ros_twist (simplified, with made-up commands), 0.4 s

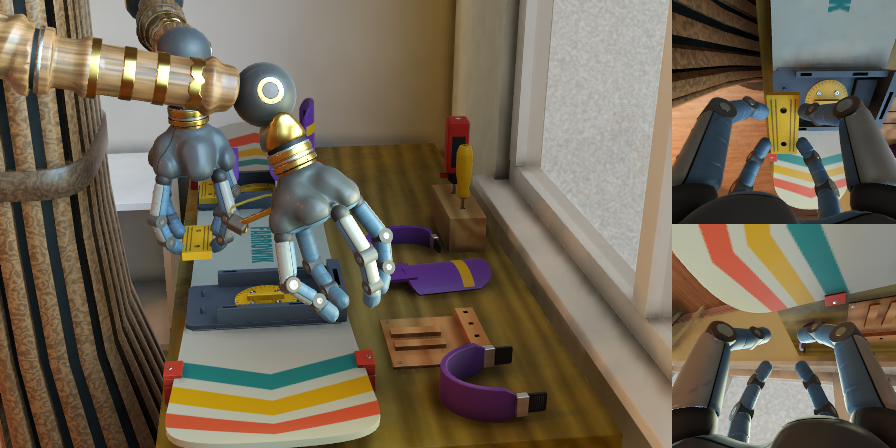R 363 -458 188, 37 -29 -88, 85 49 20, 60, tips 0 -40 179, 40 0 179, 0 40 179, -40 0 179. L 151 -189 169, 1 2 -100, 71 70 2, 61, tips 0 40 178, 41 -1 178, 0 -41 178, -40 0 178. Base. Camera 233 -1559 743, 9 92 -38, 99 -10 -1

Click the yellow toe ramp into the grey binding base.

right_twist: {linear: {x: 0.000, y: 0.000, z: 0.000}, angular: {x: 0.00, y: 0.00, z: 0.00}}
right_gripper: {position: 0.060}
right_thumb: {thumb_x: 0.000, thumb_y: 0.000, thumb_z: 0.000}
right_index: {index_x: 0.000, index_y: 0.000, index_z: 0.000}
right_middle: {middle_x: 0.000, middle_y: 0.000, middle_z: 0.000}
right_ring: {ring_x: 0.000, ring_y: 0.000, ring_z: 0.000}
left_twist: {linear: {x: 0.000, y: -0.001, z: -0.162}, angular: {x: 0.00, y: 0.00, z: -0.01}}
left_gripper: {position: 0.046}
left_thumb: {thumb_x: 0.000, thumb_y: 0.000, thumb_z: 0.000}
left_index: {index_x: 0.000, index_y: 0.000, index_z: 0.000}
left_middle: {middle_x: 0.000, middle_y: 0.000, middle_z: 0.000}
left_ring: {ring_x: 0.000, ring_y: 0.000, ring_z: 0.000}
cmd_vel: {linear: {x: 0.000, y: 0.000}, angular: {z: 0.000}}
